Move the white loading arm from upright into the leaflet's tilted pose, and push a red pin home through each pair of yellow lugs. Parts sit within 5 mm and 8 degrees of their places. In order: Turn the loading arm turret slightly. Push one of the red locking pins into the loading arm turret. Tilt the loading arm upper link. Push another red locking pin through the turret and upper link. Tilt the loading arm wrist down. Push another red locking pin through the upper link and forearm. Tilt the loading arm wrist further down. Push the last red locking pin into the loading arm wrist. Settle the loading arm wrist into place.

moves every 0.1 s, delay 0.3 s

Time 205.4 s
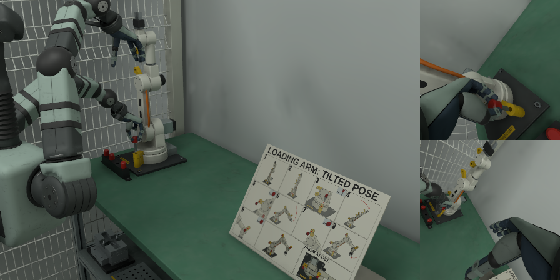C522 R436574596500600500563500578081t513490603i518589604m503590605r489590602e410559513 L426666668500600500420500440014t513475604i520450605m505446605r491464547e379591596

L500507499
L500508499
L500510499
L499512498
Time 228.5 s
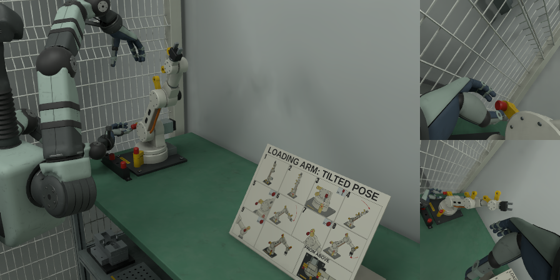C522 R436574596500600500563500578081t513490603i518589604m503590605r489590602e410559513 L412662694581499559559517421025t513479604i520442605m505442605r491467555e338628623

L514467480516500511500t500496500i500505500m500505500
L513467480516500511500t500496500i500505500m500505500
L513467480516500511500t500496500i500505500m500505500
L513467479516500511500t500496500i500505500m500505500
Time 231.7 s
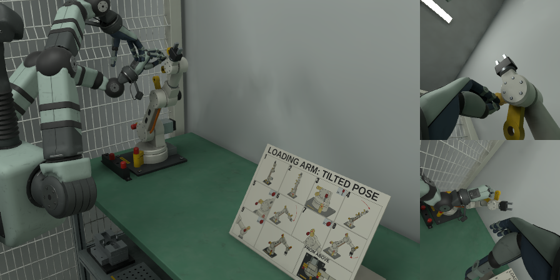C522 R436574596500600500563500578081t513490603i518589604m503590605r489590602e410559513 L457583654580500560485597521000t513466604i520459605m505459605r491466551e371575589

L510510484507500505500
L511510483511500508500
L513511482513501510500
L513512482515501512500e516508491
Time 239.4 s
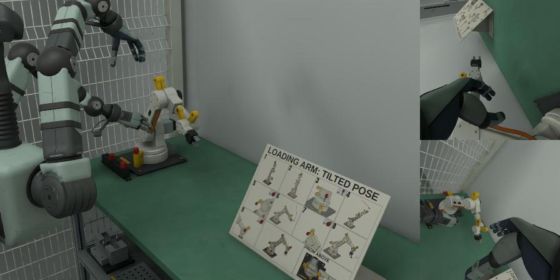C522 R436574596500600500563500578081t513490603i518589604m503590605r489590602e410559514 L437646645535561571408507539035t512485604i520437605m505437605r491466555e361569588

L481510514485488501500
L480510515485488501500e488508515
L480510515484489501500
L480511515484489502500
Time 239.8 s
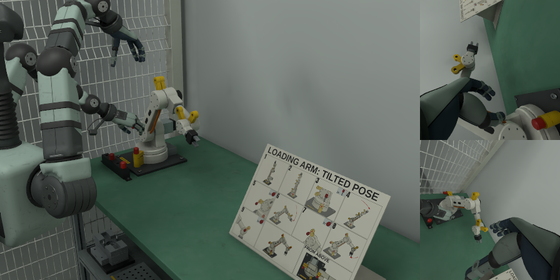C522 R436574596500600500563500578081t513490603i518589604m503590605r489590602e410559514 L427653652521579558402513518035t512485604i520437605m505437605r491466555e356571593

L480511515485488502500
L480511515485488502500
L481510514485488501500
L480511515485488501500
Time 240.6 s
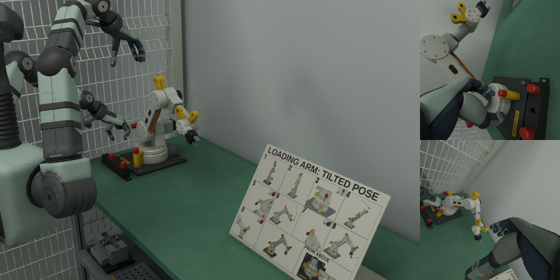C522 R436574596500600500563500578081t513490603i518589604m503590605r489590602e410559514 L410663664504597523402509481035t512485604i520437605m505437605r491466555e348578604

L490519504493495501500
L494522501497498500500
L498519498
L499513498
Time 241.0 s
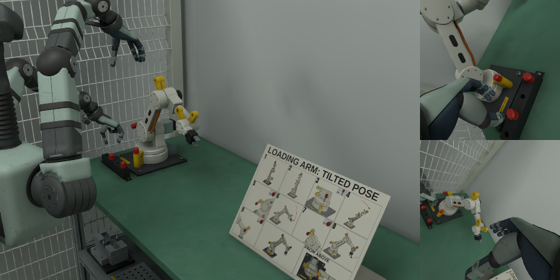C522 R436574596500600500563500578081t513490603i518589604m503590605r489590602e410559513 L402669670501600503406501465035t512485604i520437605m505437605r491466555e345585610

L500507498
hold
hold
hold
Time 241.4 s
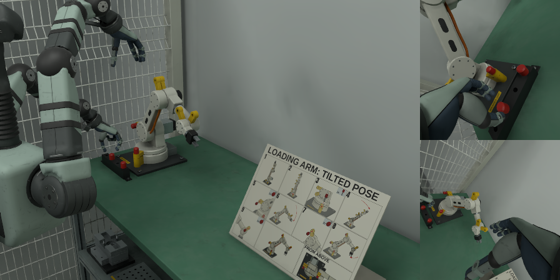C522 R436574596500600500563500578081t513490603i518589604m503590605r489590602e410559513 L401677670500600500407500463035t512485604i520437605m505437605r491466555e345590613

hold
L500502499
L500505499
L499509499
L499511499t500498500i500501500m500502500
L500510499t500495500i500504500m500505500
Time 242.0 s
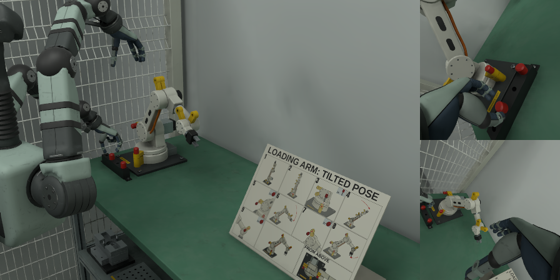C522 R436574596500600500563500578081t513490603i518589604m503590605r489590602e410559513 L401679670500600500407500463035t512485604i520437605m505437605r491466555e346591613

L500507499i500504500m500505500
Lt500496500i500504500m500505500
Lt500496500i500504500m500505500
L500499498i500504500m500505500
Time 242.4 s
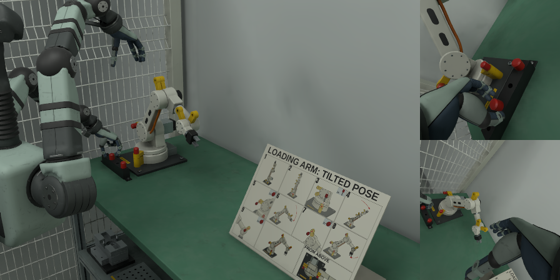C522 R436574596500600500563500578081t513490603i518589604m503590605r489590602e410559513 L400683671500600500407500463031t512483604i520438605m505439605r491466555e346593615

Lt500496500i500504500m500506500
Lt500496500i500504500m500500499
Lt500499500i500504500m500499499
Lt500501500i500504500
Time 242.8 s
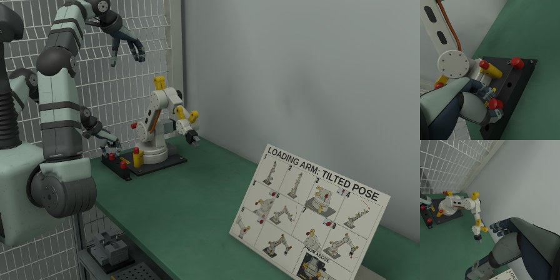C522 R436574596500600500563500578081t513490603i518589604m503590605r489590602e410559513 L400684671501600500407501463021t513478604i520444605m505445606r491466555e346594615

Lt500497499i500501499m500503499
Lt501491498i499503499m500506499r500500498
Lt501489497m500506498
Li499504499r500500497
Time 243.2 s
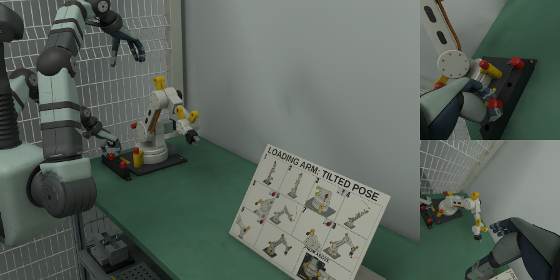C522 R436574596500600500563500578081t513490603i518589604m503590605r489590602e410559513 L400684671501600500407500463018t513477605i520447605m505445605r491466555e346594615

L500494498t500491498m500506498
L500488498t500492498r500500498
L500481498r500500498
L501476498
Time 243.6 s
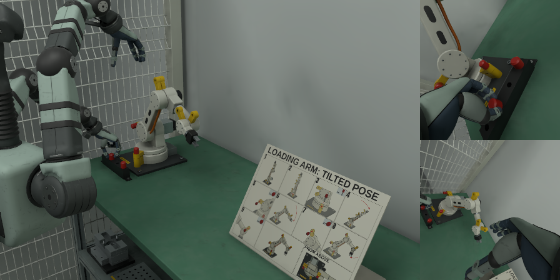C522 R436574596500600500563500578081t513490603i518589604m503590605r489590602e410559513 L400684671500600500407500463015t513474604i520447605m505446605r491466553e346594615

L502473497502500498500r500500498
L504472496504500495500
L507472494507500490500r500499498
L510472492510500487500
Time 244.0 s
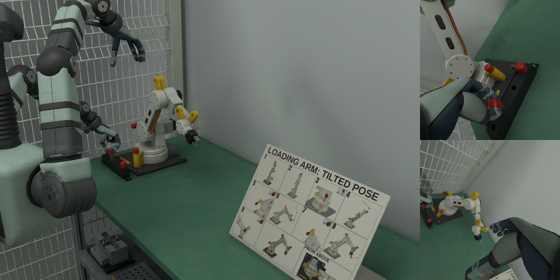C522 R436574596500600500563500578081t513490603i518589604m503590605r489590602e410559513 L400677671501600500407501463015t513475604i520447605m506446605r491466551e345590613

L511472491512500485500
L511471491512500484500r500499498
L512471491512500484500
L513472491512500484500
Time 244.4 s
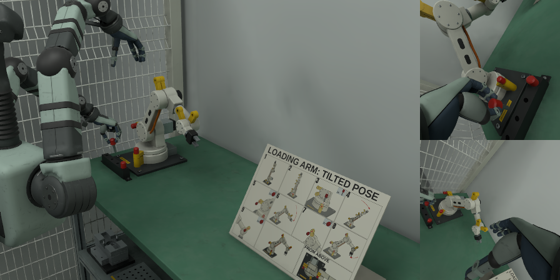C522 R436574596500600500563500578081t513490603i518589604m503590605r489590602e410559513 L404666669513599510408516464015t513475604i520447605m506446605r491465549e340583609

L513473491512500485500
L512473491511501485500
L512472491512501484500
L512472491512500484500
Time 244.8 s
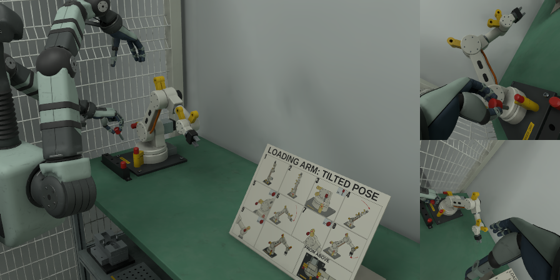C522 R436574596500600500563500578081t513490603i518589604m503590605r489590602e410559514 L409653666536589527415543469015t513475604i520447605m506446605r491464547e333579607

L513472491512500484500
L514473491512501484500
L514474490512501484500
L513473491512500484500
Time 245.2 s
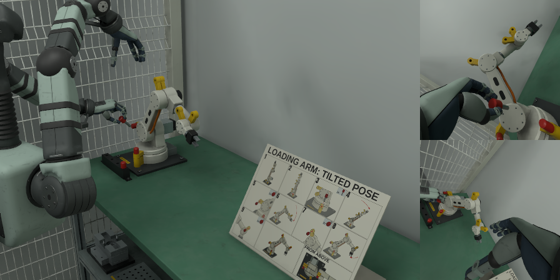C522 R436574596500600500563500578081t513490603i518589604m503590605r489590602e410559514 L415641664554573541428566479015t513475604i520448605m506446605r491464547e328580607

L513473492512500484500
L513473492512501484500
L513473491512501484500
L514473491512500484500
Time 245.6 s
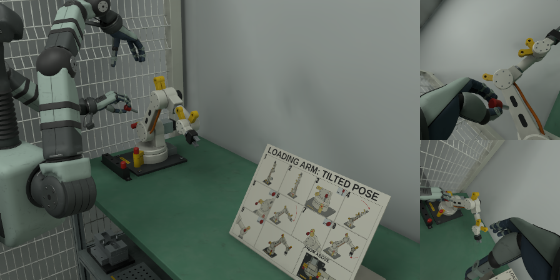C522 R436574596500600500563500578081t513490603i518589604m503590605r489590602e410559514 L421629661569551552445583492015t513475604i520448605m506446605r491464547e327585610

L514473492512500484500e516523512
L514475493511500485500t500490497i500504499m499507497e513528513
L513480496509500488500e511527511
L512485499507500491500t500489497e511523508
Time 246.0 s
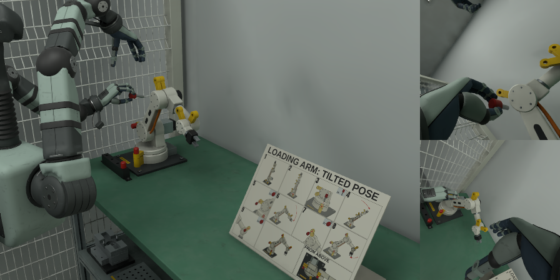C522 R436574596500600500563500578081t513490603i518589604m503590605r489590602e410559514 L426617658578524558466594507015t513475604i520448605m506446605r491464547e332592615

L510491501504500495500e509517505
L508496502e505511503
L505498501e503507502
Le500506502
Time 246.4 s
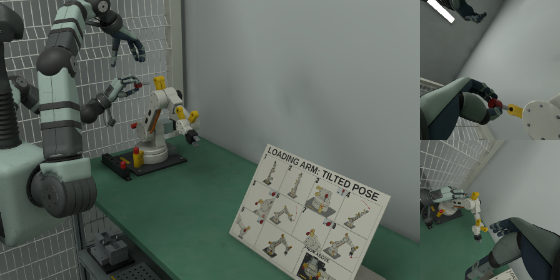C522 R436574596500600500563500578081t513490603i518589604m503590605r489590602e410559513 L432608657580502560483597519015t513475604i520448605m505446605r491464547e337602619

hold
hold
hold
hold
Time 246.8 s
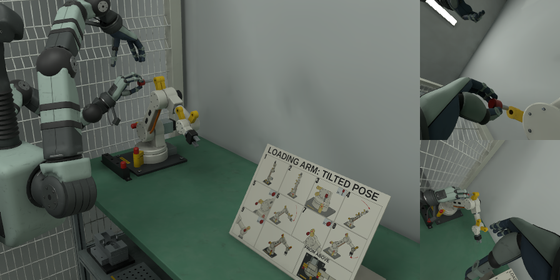C522 R436574596500600500563500578081t513490603i518589604m503590605r489590602e410559513 L434607659580500560485597521015t513475604i520448605m505446605r491464547e337605620

hold
L501500499
L502500501500500501500
L504500502499500502500
L505500503498499502500
L505500503
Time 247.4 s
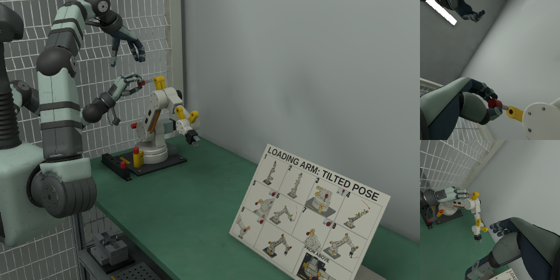C522 R436574596500600500563500578081t513490603i518589604m503590605r489590602e410559513 L434608659580500560484597521015t513475604i520448605m505446605r491464547e337605620

L505500503
L506500504500500501500
L508499504
L509498504
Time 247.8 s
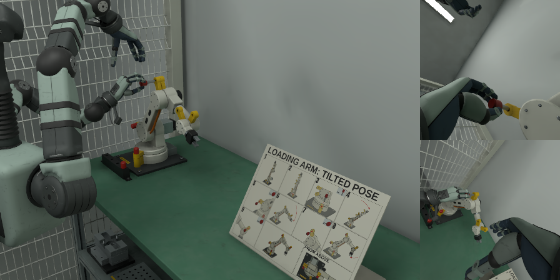C522 R436574596500600500563500578081t513490603i518589604m503590605r489590602e410559513 L437608661580503560482597519015t513475604i520448605m505446605r491464547e339605620

L510499505
L510499506t499492498i499502499
L510499505
L508499504
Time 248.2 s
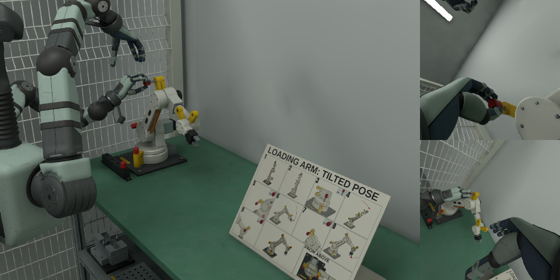C522 R436574596500600500563500578081t513490603i518589604m503590605r489590602e410559513 L439608663580504560481597518015t513475604i520448605m505446605r491464547e341606620

L505500502m500506498
L503499500
hold
Lt500490497i500503499m500507497
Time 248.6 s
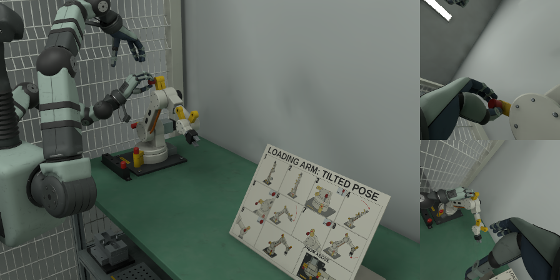C522 R436574596500600500563500578081t513490603i518589604m503590605r489590602e410559513 L444608666580504560481596519015t512475604i520448605m505446605r491464547e345607620

Lt500491498i500502500
hold
Lt501489497i499503499
Lt501491498m500506498
Lt500497499i500501499m500502499
Lt500501500i500499500m500499500
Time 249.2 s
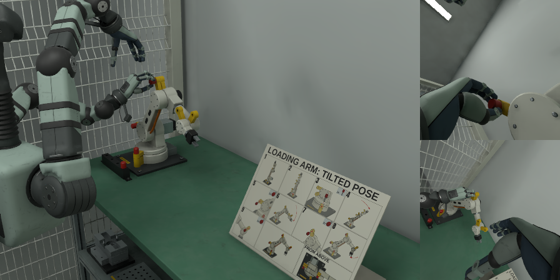C522 R436574596500600500563500578081t513490603i518589604m503590605r489590602e410559513 L444608667580504560482597519015t512475604i520448605m505446605r491464547e346608620

hold
Lt500501500i500499500m500499500
Lt500501500i500498500m500499500
Lt500503500i500496500m500497500
Lt500506500i500493501m500493500r500501502
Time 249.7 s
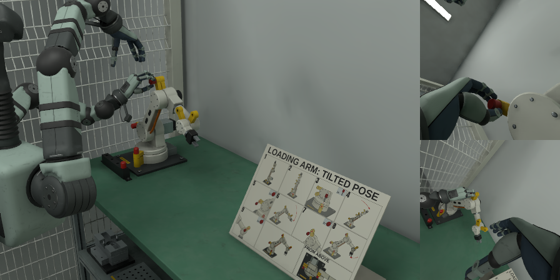C522 R436574596500600500563500578081t513490603i518589604m503590605r489590602e410559513 L444608667580504560482597519018t511476604i520447605m505445605r491464547e346608620

Lt501505500i500494501m500495500r500502505
Lr500502506
Li500498500m501500500r500501505
Lr500500504
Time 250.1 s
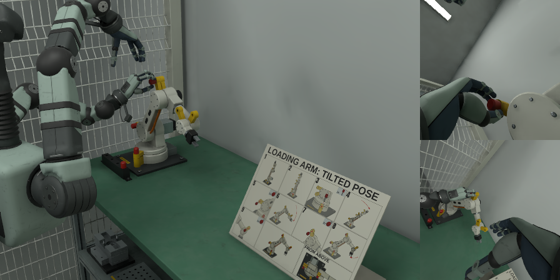C522 R436574596500600500563500578081t513490603i518589604m503590605r489590602e410559513 L444608667580504560481597519029t512481604i520441605m505439605r491465549e346608620

L499499497
L496499495
L492499492
L488499487
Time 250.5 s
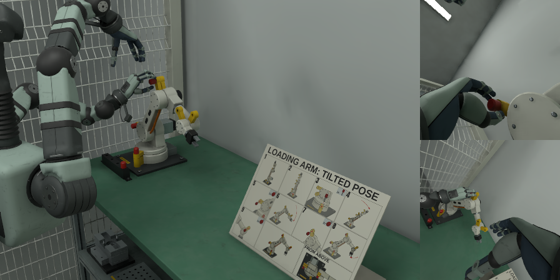C522 R436574596500600500563500578081t513490603i518589604m503590605r489590602e410559513 L444608667580504560482597519031t512482604i520439605m505439605r491466554e346608620

L487501483499500499500t500498500i500502500m500501500
L493508479497500496500t500495500i500505500m500505500
L504516474494500494500i500505500
L516525470490500491500t500496500i500505500m500505500e519534505
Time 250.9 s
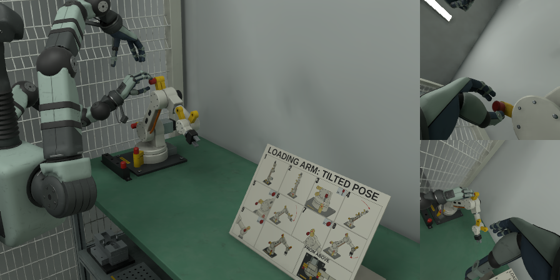C522 R436574596500600500563500578081t513490603i518589604m503590605r489590602e410559513 L440608663580504560482597518031t512482604i520439605m506439605r491466555e343606620

L523530467488501489500t500496500i500505500m500505500e525550504
L525533468488500488500t500496500i500505500m500505500e531559498
L526529471489500489500t500496500i500506500m500505500e533560493
L526522480491500491500t500496500i500506500m500505500e528551489
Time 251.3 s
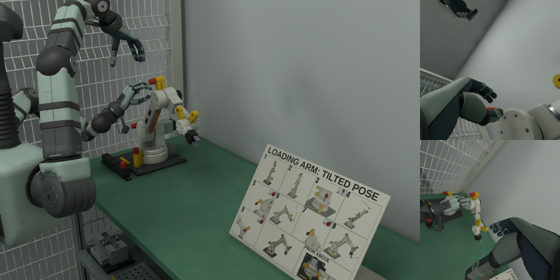C522 R436574596500600500563500578081t513490603i518589604m503590605r489590602e410559513 L443617652580503560492599507020t512477604i520445605m506444605r491466555e345612621

Re501499501 L525514492494500494500t500496500i500506500m500505500e524538487
L526508502497500497500t500496500i500506500m500505500e521526487
L526502508t500496500i500506500m500505500e520514488
L522499505t500496500m500505500
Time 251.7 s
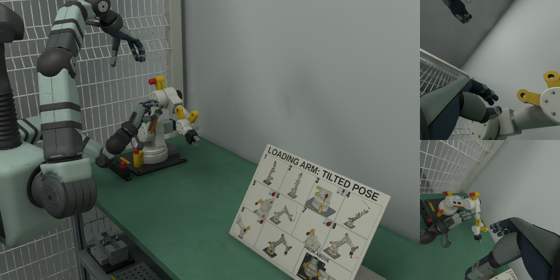C522 R436574596500600500563500578081t513490603i518589604m503590605r489590602e409559514 L456629643580500560507599490007t513472604i520453606m506451605r491466555e360639617

L518496499501500501500t500495500
L513494492504500503500t500495500
L510492487507500505500t500498499i500500499m500502499
L511492483509501507500t501495498i500501500m499503499r500500499
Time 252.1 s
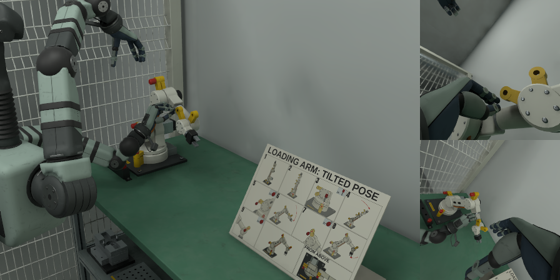C522 R436574596500600500563500578081t513490603i518589604m503590605r489590602e410559513 L465630646580500560508599490000t513468605i520459605m506457605r491466555e366643614

L512493481511501508500r500500498
L513495480512501509500r500500498
L513497480513501510500m500502499r500500498
L512499481513501510500r500499498
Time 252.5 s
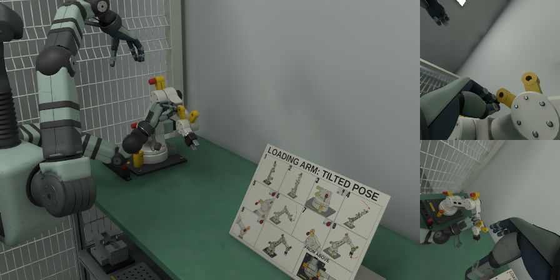C522 R436574597500600500563500578081t513490603i518589604m503590605r489590602e410559513 L468627642580500560501600500000t512466604i520459605m505458605r491466555e368640613

L512501482513501510500
L511504483512500509500
L509505485510500508500r500500499
L507504488507501507500
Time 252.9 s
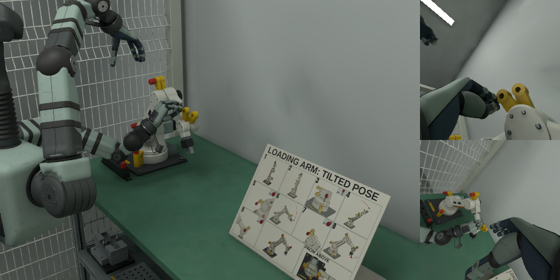C522 R436574596500600500563500578081t513490603i518589604m503590605r489590602e410559513 L473625636580499560488598518000t513466604i520458606m505459605r491465552e369634614

L505504491505501505500
L503503494
L502503495i499506498
hold
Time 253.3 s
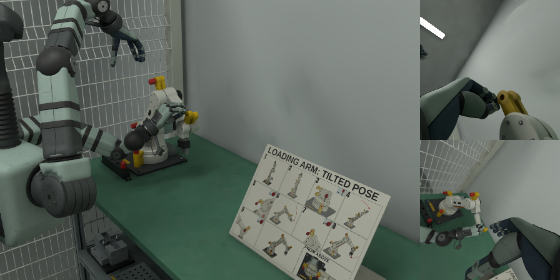C522 R436574596500600500563500578081t513490603i518589604m503590605r489590602e410559513 L476625632580499560478593530000t513466604i520458606m505459605r491465551e370631614

hold
hold
L501503496501500502500
L502504495502500502500
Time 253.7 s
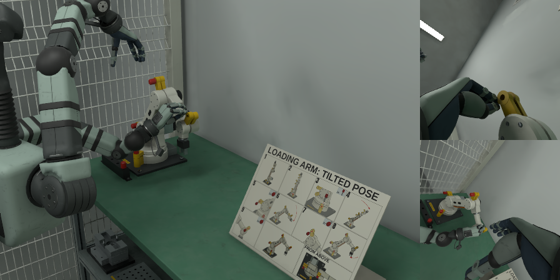C522 R436574596500600500563500578081t513490603i518589604m503590605r489590602e410559513 L477626631580499560478592531000t513466604i521459605m505459605r491465551e370630614

L502504495502501502500
L502504495502501502500
hold
hold
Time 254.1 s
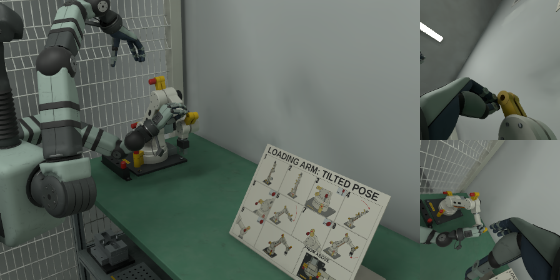C522 R436574596500600500563500578081t513490603i518589604m503590605r489590602e410559513 L477626631580499560477592532000t513466604i521459605m505459605r491465551e371630614

hold
L500503497
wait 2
L498502499
L495501500
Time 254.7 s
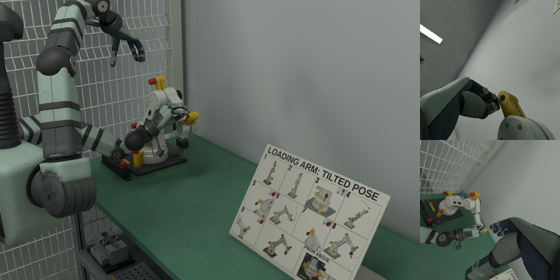C522 R436574596500600500563500578081t513490603i518589604m503590605r489590602e410559513 L477626630580499560476591534000t513466604i521459605m505459605r491465551e371630613

L489499498
L483498494500500501500
L477499490499500502500i499500500
L474502489498500504500m500501499
